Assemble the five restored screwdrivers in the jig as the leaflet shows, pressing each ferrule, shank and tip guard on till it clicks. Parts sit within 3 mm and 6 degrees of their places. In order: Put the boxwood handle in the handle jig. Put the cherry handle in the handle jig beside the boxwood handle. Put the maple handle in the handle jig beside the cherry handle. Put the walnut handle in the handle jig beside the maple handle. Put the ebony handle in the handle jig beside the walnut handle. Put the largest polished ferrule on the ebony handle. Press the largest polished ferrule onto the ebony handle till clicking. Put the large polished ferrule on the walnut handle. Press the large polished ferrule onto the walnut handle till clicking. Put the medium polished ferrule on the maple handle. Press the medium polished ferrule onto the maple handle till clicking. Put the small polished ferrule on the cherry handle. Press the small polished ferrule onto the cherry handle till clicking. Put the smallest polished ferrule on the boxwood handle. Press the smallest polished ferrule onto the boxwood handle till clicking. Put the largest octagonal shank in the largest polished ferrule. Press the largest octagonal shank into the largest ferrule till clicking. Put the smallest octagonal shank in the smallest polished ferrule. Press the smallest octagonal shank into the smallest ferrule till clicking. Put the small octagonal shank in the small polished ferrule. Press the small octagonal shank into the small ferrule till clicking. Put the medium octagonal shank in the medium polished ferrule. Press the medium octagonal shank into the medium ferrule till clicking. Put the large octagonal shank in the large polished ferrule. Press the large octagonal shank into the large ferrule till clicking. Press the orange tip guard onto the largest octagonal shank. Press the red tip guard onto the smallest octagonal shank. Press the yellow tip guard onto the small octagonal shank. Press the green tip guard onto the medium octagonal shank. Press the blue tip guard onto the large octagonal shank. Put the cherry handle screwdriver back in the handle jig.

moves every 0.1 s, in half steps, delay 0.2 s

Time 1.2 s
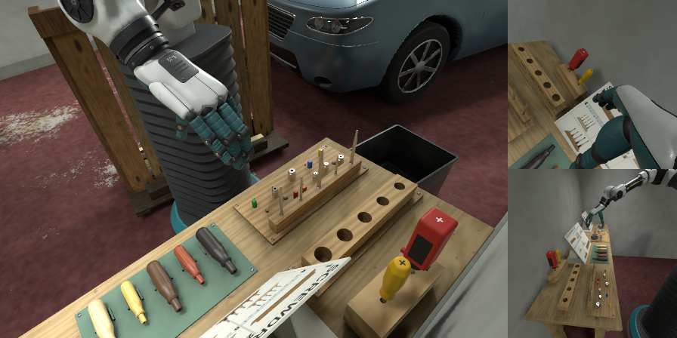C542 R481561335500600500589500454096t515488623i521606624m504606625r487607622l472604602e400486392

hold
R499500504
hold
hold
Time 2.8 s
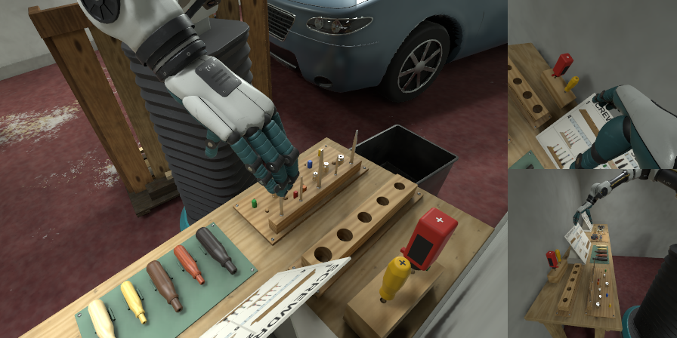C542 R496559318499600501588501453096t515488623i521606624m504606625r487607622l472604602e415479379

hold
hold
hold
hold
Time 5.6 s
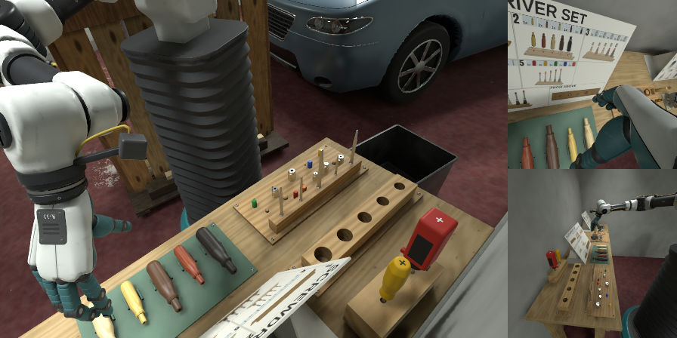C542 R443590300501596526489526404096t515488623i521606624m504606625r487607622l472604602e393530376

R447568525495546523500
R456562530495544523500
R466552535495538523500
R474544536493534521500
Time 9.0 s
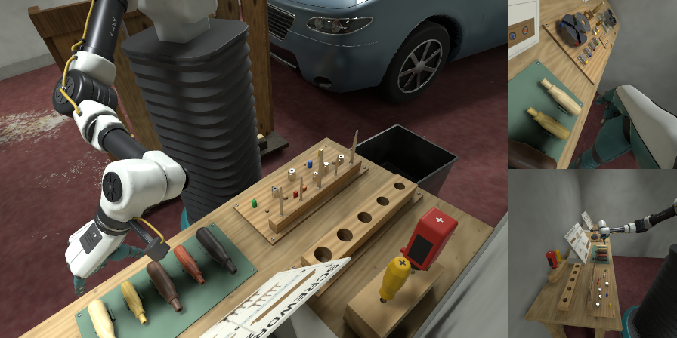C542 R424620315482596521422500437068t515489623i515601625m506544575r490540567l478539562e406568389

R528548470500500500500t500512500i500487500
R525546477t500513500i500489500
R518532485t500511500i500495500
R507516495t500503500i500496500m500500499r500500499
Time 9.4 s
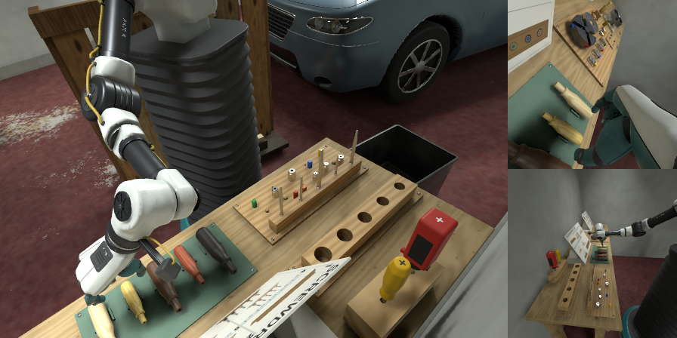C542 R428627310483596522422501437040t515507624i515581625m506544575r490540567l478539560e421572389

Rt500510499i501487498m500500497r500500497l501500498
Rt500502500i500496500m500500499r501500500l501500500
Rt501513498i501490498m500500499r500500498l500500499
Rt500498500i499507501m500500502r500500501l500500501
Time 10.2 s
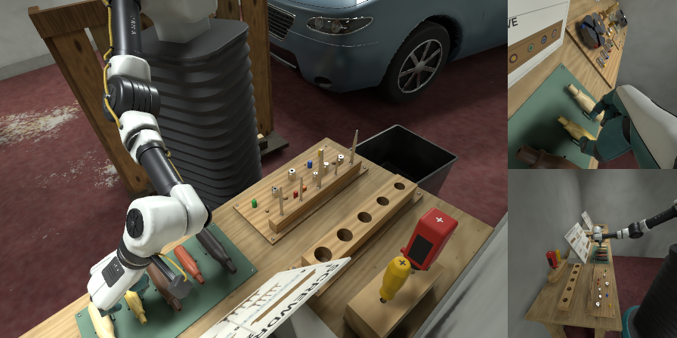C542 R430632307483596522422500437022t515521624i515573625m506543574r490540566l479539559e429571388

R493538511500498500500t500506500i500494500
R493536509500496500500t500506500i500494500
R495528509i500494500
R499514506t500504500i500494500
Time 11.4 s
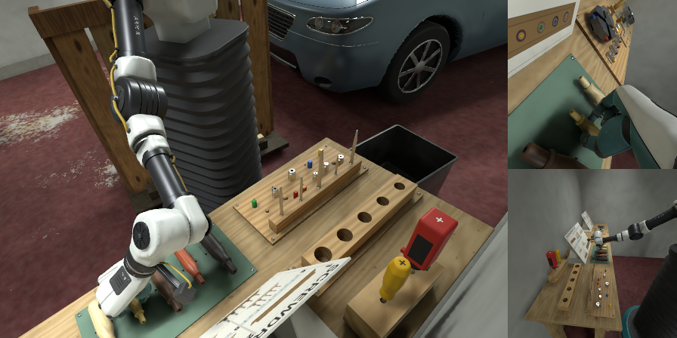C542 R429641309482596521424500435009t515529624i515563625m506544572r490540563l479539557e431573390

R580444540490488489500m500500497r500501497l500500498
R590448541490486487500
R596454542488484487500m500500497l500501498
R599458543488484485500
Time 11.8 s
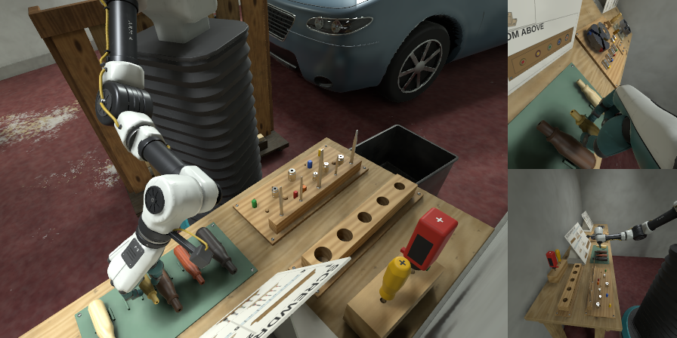C542 R441629313486598514428500430009t515529624i515563626m506544568r490540560l479540554e422576393

R597462544488482483500m500501498r500501499l500501499
R597464544488482483500
R597468546490482483500
R597468546489482481500
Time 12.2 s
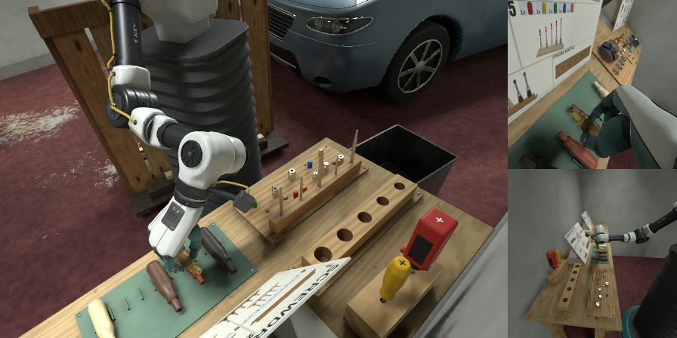C542 R461621321495600504437500422009t515529624i515563626m506544565r490541558l478541553e424581399

R599470547487480479500
R597474548487480479500
R597478548489480479500
R597480546491480477500
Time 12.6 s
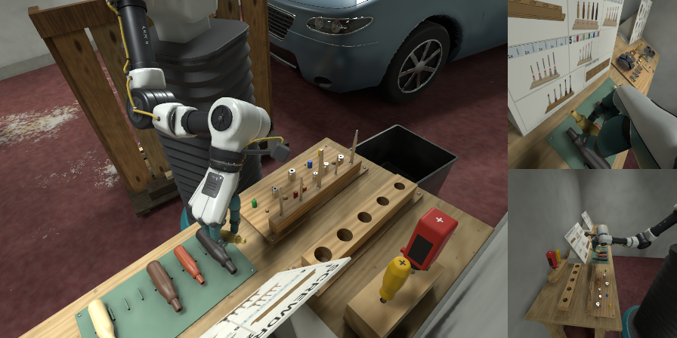C542 R482615330508600495448500414009t515529624i515563626m506545565r490542558l478541552e433587407

R599482547491478477500
R597486546491478477500
R597488546491480475500
R597492546493480475500
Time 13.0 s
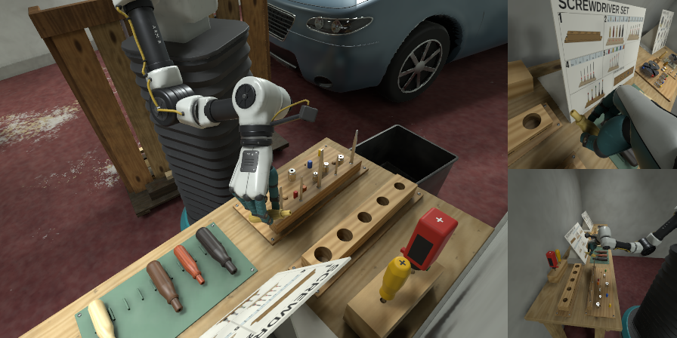C542 R504611340524596490462500407009t515529624i515563626m506545565r490542558l478541552e443591417

R599496547493478475500
R599498547495478474500
R599500545495480474500
R599500545497480474500
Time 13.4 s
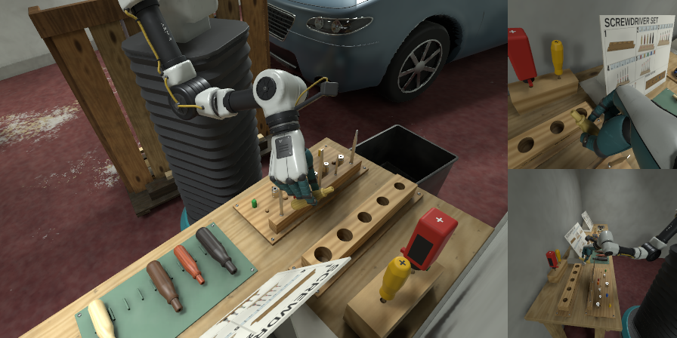C542 R526609349542590490477500403009t515529624i515563626m506545565r490542558l478541552e452592427

R599504545497478474500
R599506545499478474500
R597510544501480474500
R599510545501480474500
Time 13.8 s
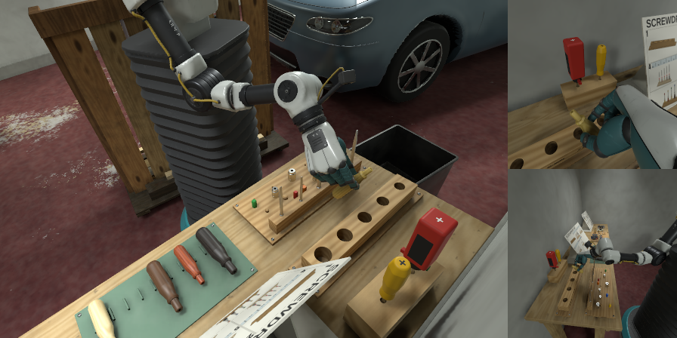C542 R548610358559581495492500400009t515529624i515563626m506545565r490542558l478541552e460591434

R597512546501480474500
R595512544501480474500
R581510536503482477500
R562508528504486483500
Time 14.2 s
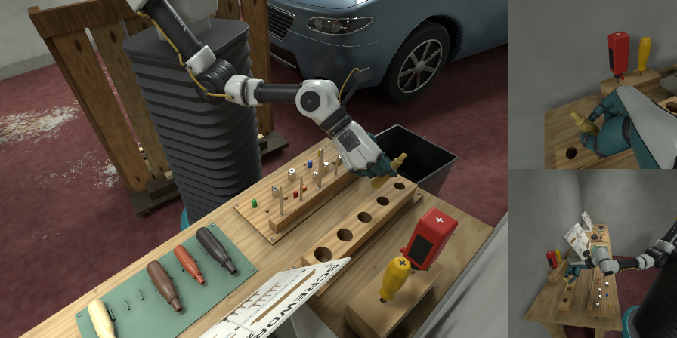C542 R570612368572569505507500400009t515529624i515563626m506545565r490542558l478541552e468587438

R535504518501492490500
hold
R498498502
hold
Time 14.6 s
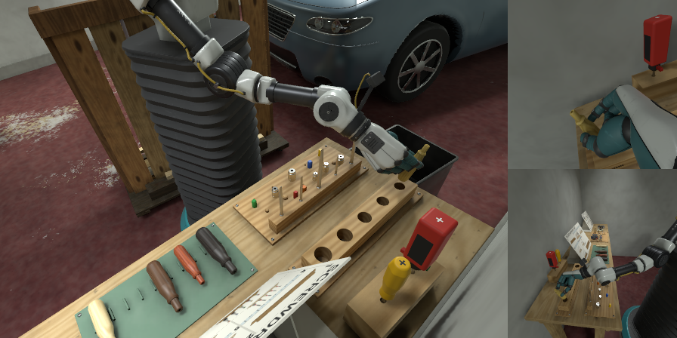C542 R584614374579559514517500401009t515529624i515563626m506545565r490542558l478541552e475583437

hold
hold
R500512500
R500526500502500500500
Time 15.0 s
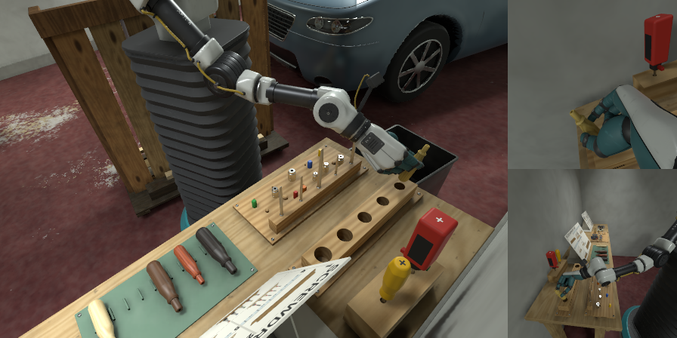C542 R584614374580559514517500401009t515529624i515563626m506545565r490542558l478541552e475583437

R498526500
R498518502
R498514502
R498510502
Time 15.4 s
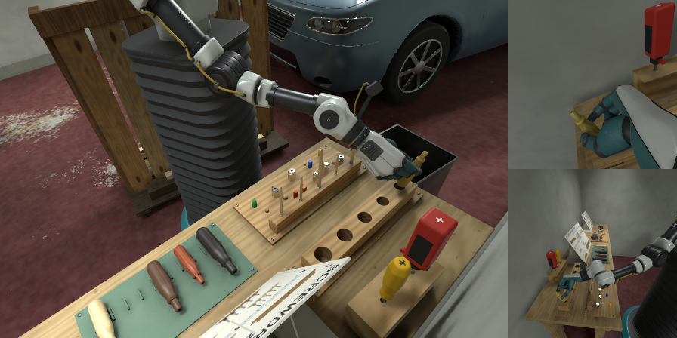C542 R584619373580559514517501401009t515529624i515563626m506545565r490542558l478541552e475582436

R494504501
R490500501
R490498501
hold
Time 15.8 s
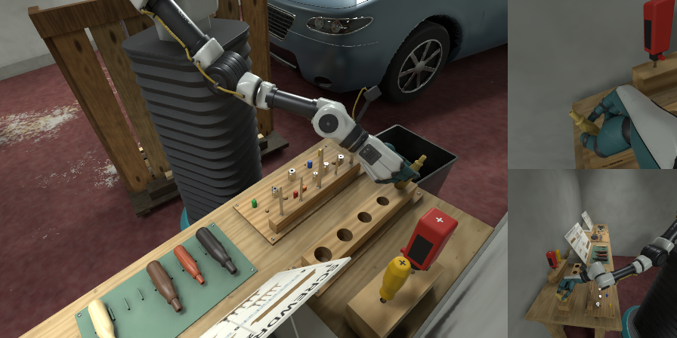C542 R583622373580559514517501401009t515529624i515563626m506545565r490542558l478541552e475582435

hold
hold
R492496501
R482498502
R482504502498500502500
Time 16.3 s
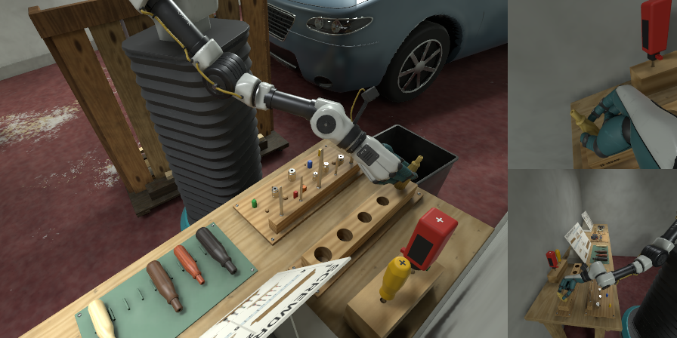C542 R582622373580559514517501401009t515529624i515563626m506545565r490542558l478541552e474583435

R486510502499500506500
R494516501497500510500
R500522502498500514500
R502520502496500517500
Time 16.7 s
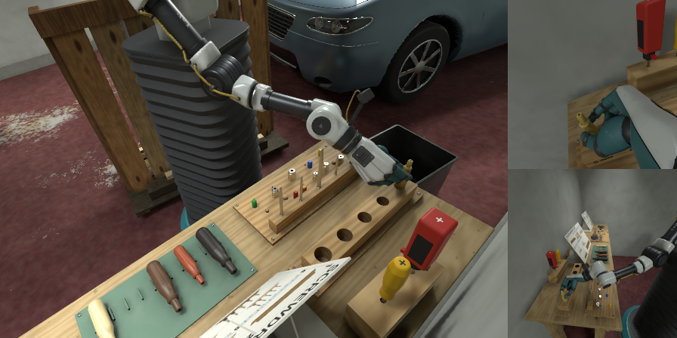C542 R579623373579560514517500401007t516531624i516561625m506545565r490542558l478541552e472585436

R500518502496500515500
R499516504499500510500
hold
hold
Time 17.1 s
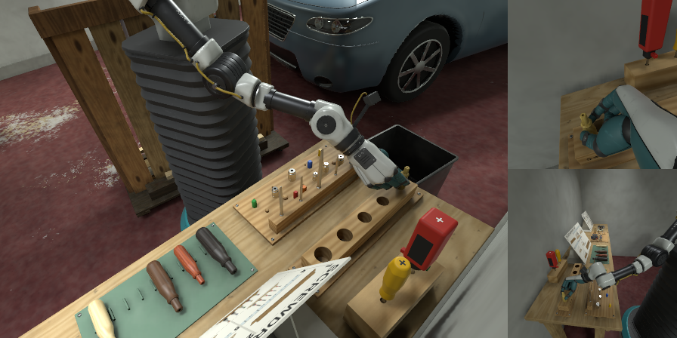C542 R579627373572568512517500401007t517531624i516561625m506545565r490542558l478541552e475583435

hold
R499500504t499505499i500495499
R498494502t500502500i500498500
R496476503t500499500i500501500
R488456502498502502500t500497500i500503500
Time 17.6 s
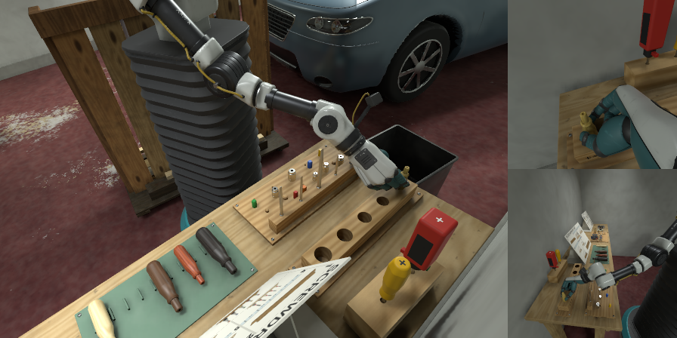C542 R579628373571569513517500401008t517530624i516562625m506545565r490542558l478541552e475582435

R465444493497508510500t500495500i500505500
R437446484498516518500t500488500i500513500m500500502r500500503l500499502
R418454476497520523500t499490500m500499507r500500504l501498503
R409464470497522527500m500499508r500499503l501499505
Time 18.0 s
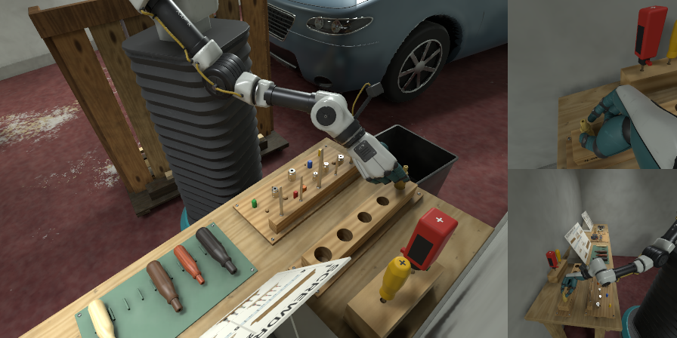C542 R576621372569572510515500401013t517527625i515565626m506545565r490542558l478541552e473584437

R407472466500524528500r500500502
R411478465500524528500t499499500m500500503r500500502l500500503
R410486463502526528500
R414490461502526528500r500500502l500500502
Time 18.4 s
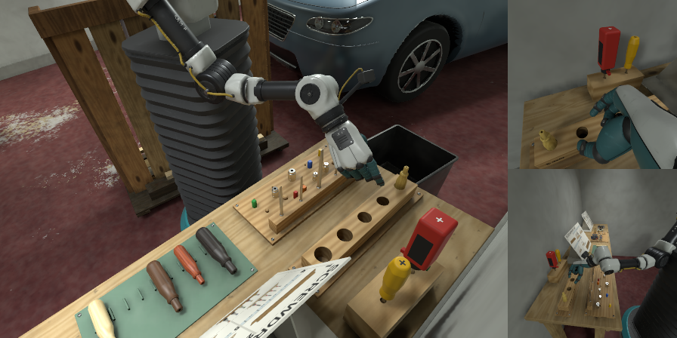C542 R558614365556583500499501400027t516518625i515576626m506544573r490541562l479539557e467588438

R416492459504526528500r500500502
R418496458506526527500
R416500457506526527500r500499501
R416504457506526527500r500499501
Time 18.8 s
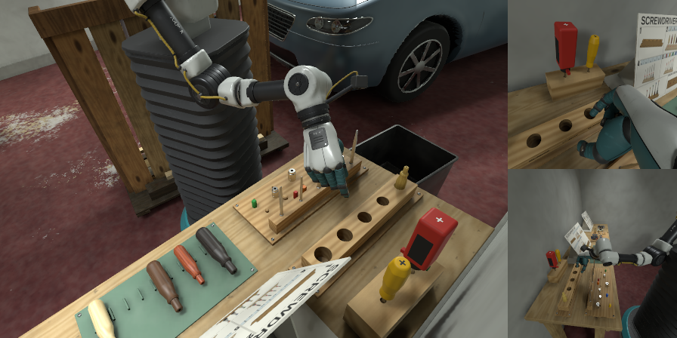C542 R539613357538592493481501402028t515517625i515576626m506544574r490541564l479539559e464589433

R412508457508526527500
R412510457509524525500
R410510459511524525500
R408512460513526524500
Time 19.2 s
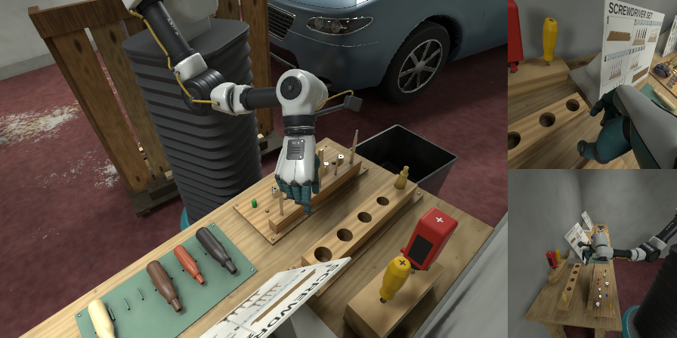C542 R520615347518598493463500407028t515517625i515576626m506544574r490540566l479539560e460588424

R406516462513524524500
R407518466513522522500
R405522468513522521500
R403524470513522521500
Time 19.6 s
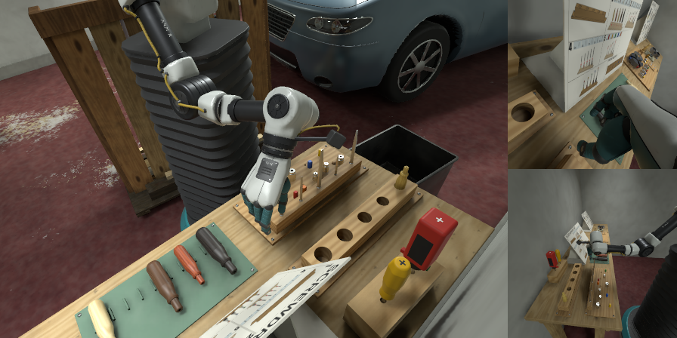C542 R500618339501600500447501415028t515517625i515576626m506544574r490540566l479539560e455586414

R404526472515522518500
R404528474514522516500
R404530474514520516500
R406528476514518516500
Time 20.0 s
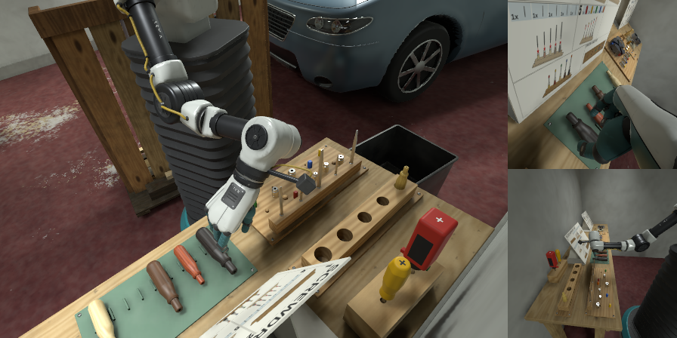C542 R479624332487599512434500425028t515517625i515576626m506544574r490540566l479539560e448583406

R421522482512516513500
R442514487509512509500
R469506496
hold
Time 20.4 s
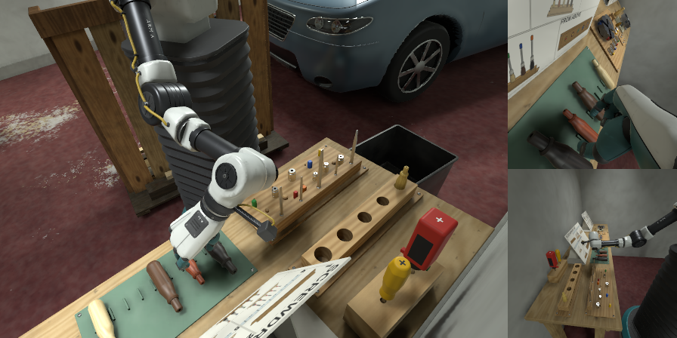C542 R460631328480595524424500435028t515517625i515576626m506544574r490540566l479539560e442580399

hold
R500496502
hold
hold
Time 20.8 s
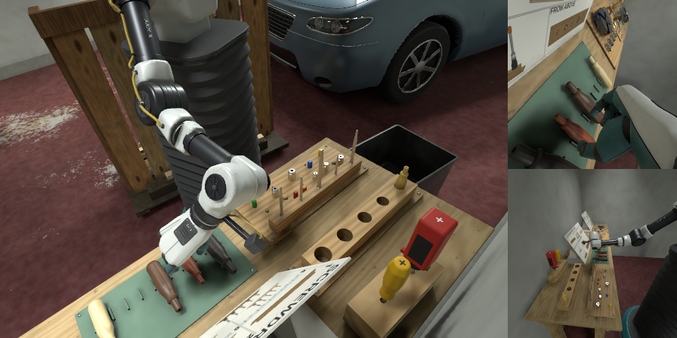C542 R456632327479594527423500437028t515517625i515576626m506544574r490540566l479539560e441579398

R497512506t500506500i500495500
R495530509
R493540511500498500500t500505500i500495500
R493536511t500505500i500495500
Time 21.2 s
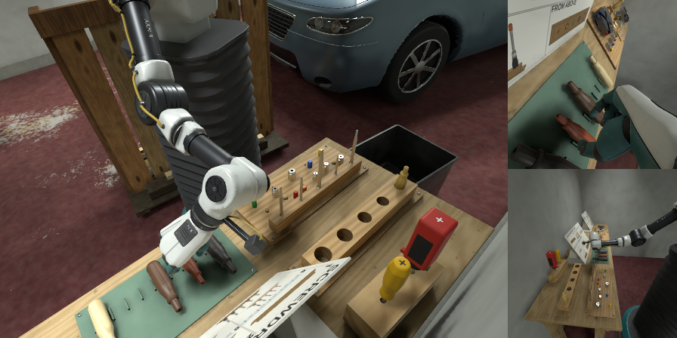C542 R456634327478594527423500437024t515520625i515574626m506544574r490540566l479539560e441579398

R495528509t500505500i500495500
R497516506t500505500i500494500
R501504504t500505500i500494500
R498500502t500502500i500494500
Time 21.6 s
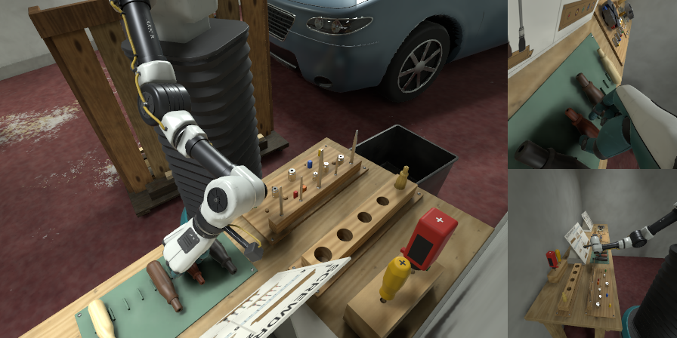C542 R454642329478594526423500436014t515526625i516567626m506544574r490540566l479539560e442581400

Rt500504499i500496499
Rt501509497i501493497m500500498r500500498l500500498
Rt501511497i501492497m500500497r500500497l501500497
R500492502i501491498m500500497
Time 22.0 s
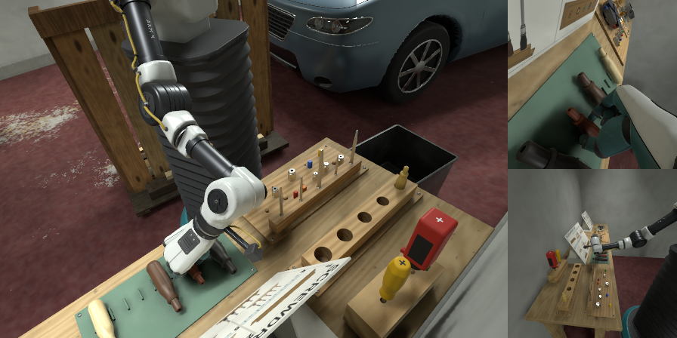C542 R454642328478594526423500436012t515527625i515564626m506544574r490540566l479539560e442581400

R504470503498498500500t500510498m500500497r500500497l501500497
R513448504498494498500m500500497r500500497
R536438509493486493500i501490497m500500497l500500498
R558438514486478488500m500500497r500500497l500500498
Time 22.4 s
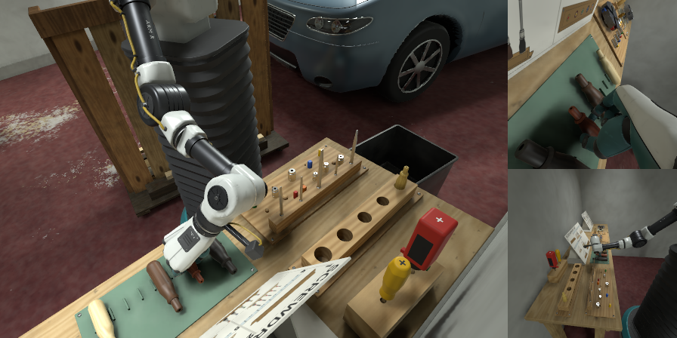C542 R455639329478594525424500435011t515528624i515565626m507544570r491540562l479539556e441581400

R573446519484472484500
R577458518484470482500m500500497r499501497l500501498
R577468518485470480500
R577474518487470478500m500500497l500501498
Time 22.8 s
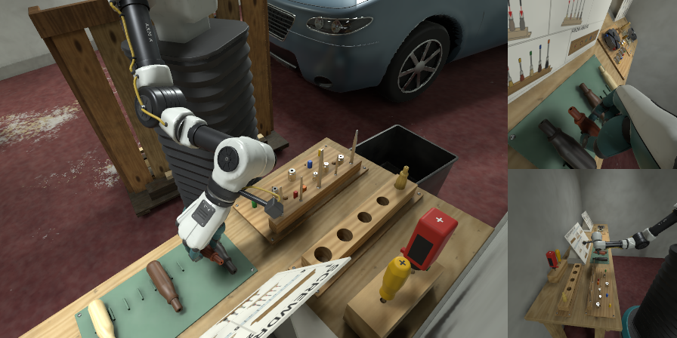C542 R468628330484598513436500423011t515528625i515564625m507544566r491540559l479540554e438584404

R575476518487470478500
R578478522489470477500m500501498r500502499l500501499
R576480522489472475500
R574482523491472475500
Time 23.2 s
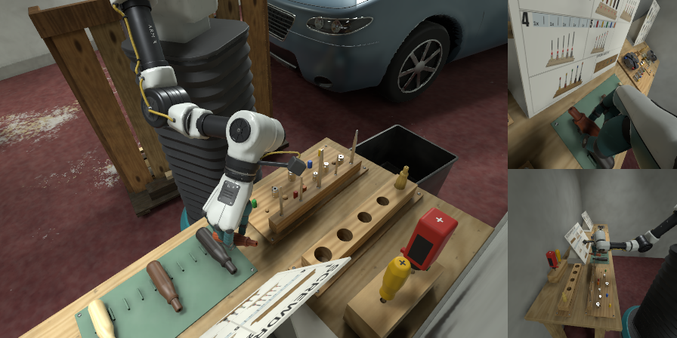C542 R485623333498600501454500411011t515528625i515564625m507544563r490541557l478541551e439588410

R574484525491472475500
R572484525493472475500
R570486527494472473500
R570488527494470473500
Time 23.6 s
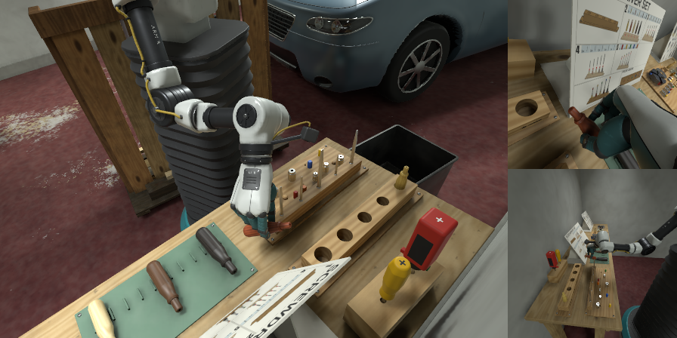C542 R501620338515599496473500404012t515528625i515564625m507545562r490542556l478542551e441590415

R568488529497470474500
R566488530499472474500
R566488530501472474500
R564490530501472474500
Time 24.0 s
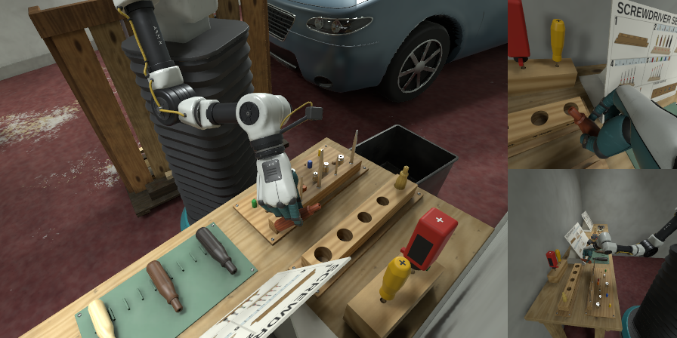C542 R517618343534594498494500400012t515528625i515564625m507545562r490542556l478542551e441592419

R564488528503470473500
R564490528505470473500
R566490528505472473500
R566492528507472473500
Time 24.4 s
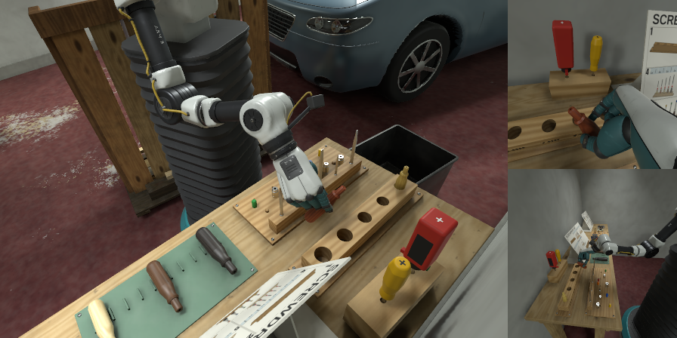C542 R532616349551586508516500401012t515528625i515564625m507545562r490542556l478542551e442593421

R566492526509470475500
R566492524509470477500
R568492523511470476500
R566494524511470476500
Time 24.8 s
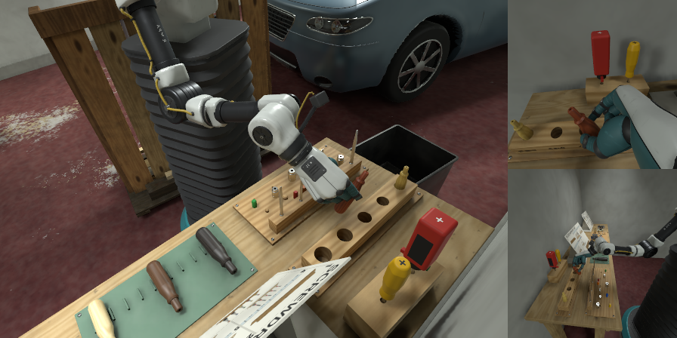C542 R546614355562574524536500407012t515528625i515564625m507545562r490542556l478542551e446591420

R568494523513470478500
R565494522514472480500
R555494519512478482500
R540494515508482487500
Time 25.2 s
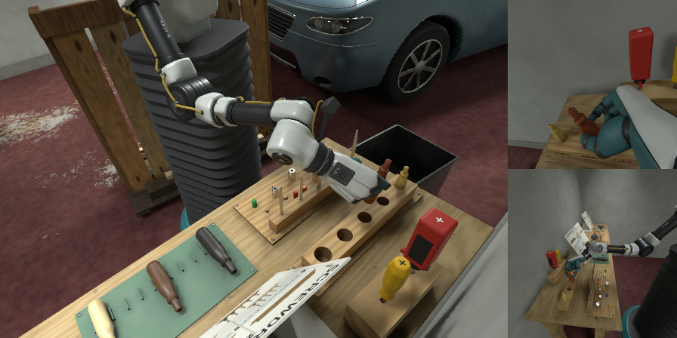C542 R561614360566561544555501417012t515528624i515564625m507545562r490542556l478542551e454586415

R521494509505490493500
hold
hold
hold
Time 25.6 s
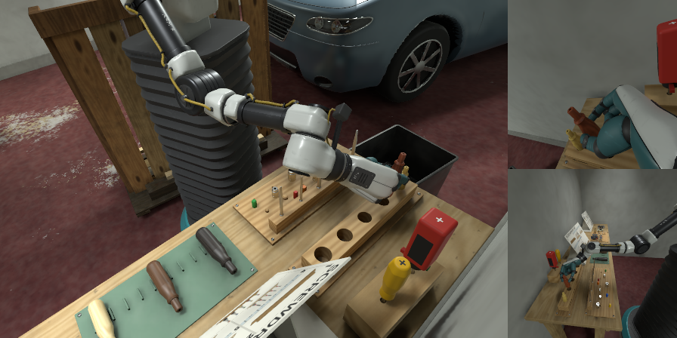C542 R569613363565553554564500423012t515528624i515564625m507545562r490542556l478542551e462580410

hold
hold
R501512504
R501528506
R501528506
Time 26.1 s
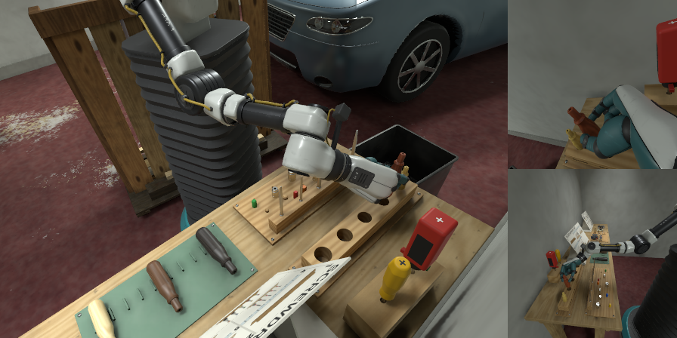C542 R568613363565553554564500423012t515528624i515564625m507545562r490542556l478542551e462580410

R501518504
R499512504
R497510504
R496506501
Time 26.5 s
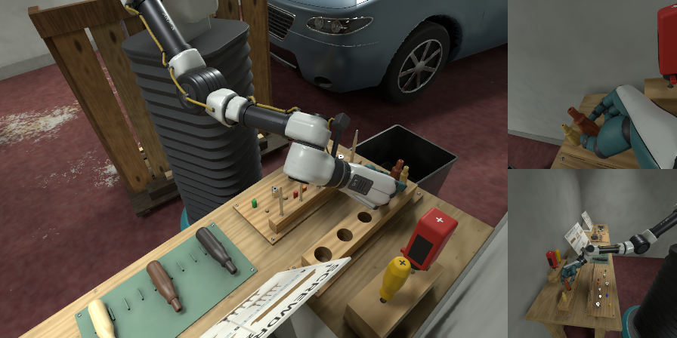C542 R569619363565553554564500423012t515528624i515564625m507545562r490542556l478542551e463579410

R494502499
hold
hold
R498496502
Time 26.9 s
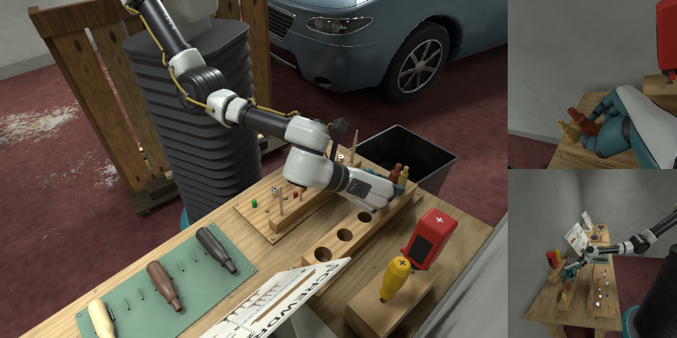C542 R568621363565553554564500423012t515528624i515564625m507545562r490542556l478542551e463579410

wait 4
R496496503
hold
hold
hold
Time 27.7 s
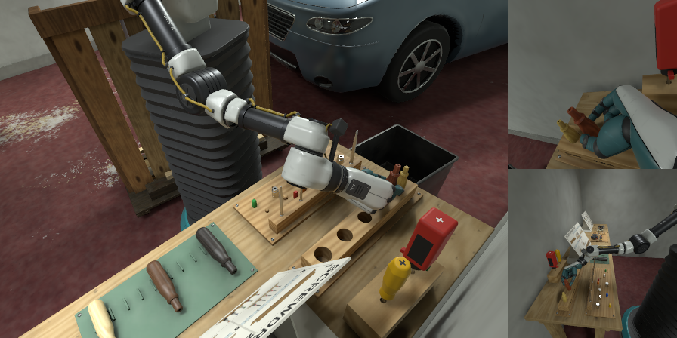C542 R568621363565553554564500423012t515528624i515564625m507545562r490542556l478542551e463579410

R494496499
R487500496
R487506496496500503500
R494512499493500507500
